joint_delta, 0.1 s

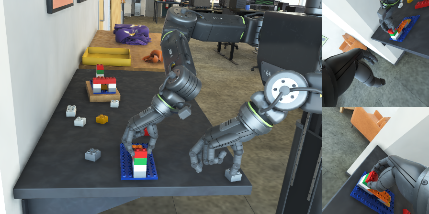R joints 95 3 -113 86 57 -72 103, 549 63 81, 0 -1 -100, 99 -14 0, 27, tips 13 18 104, 20 58 105, 5 58 105, -9 36 47, -18 35 43. L joints 97 82 -104 127 73 -49 23, 447 273 146, 0 0 -100, -89 46 0, 52, tips 13 -7 104, 20 -72 105, 5 -72 105, -8 -33 56, -18 -33 50. Torso joints 715. Base. Camera 724 753 465, -29 -89 -35, -96 28 7

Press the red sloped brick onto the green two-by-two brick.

R517503502511514496498501t500499500i500501500m500502500r500500500l500500500 L502502501502502497500501t500500500i500499500m500499500r500500500l500500500 T499 B500500500
